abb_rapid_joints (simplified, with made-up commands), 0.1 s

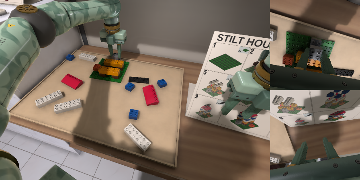R joints 106 33 -83 106 135 -121 -79, 497 -126 131, 0 -1 -100, 23 -97 0, 43. L joints 110 37 -106 48 133 -101 55, 661 382 70, -1 -1 -100, 24 -97 0, 30. Torso joints 210. Base. Head 27 48. Camera 195 36 441, 59 30 -74, 45 -89 0
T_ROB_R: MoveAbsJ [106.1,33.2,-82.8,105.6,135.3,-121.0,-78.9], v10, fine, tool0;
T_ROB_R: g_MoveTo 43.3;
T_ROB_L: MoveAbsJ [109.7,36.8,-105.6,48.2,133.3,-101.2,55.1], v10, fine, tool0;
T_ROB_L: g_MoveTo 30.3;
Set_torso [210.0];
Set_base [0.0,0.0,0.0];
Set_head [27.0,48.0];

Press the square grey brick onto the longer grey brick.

T_ROB_R: MoveAbsJ [106.0,33.3,-82.8,105.6,135.3,-121.0,-79.0], v10, fine, tool0;
T_ROB_L: MoveAbsJ [109.2,36.9,-105.6,48.5,132.4,-100.2,54.9], v40, fine, tool0;
T_ROB_L: g_MoveTo 0.0;
Set_base [0.0,-0.1,0.0];
Set_head [26.9,48.1];
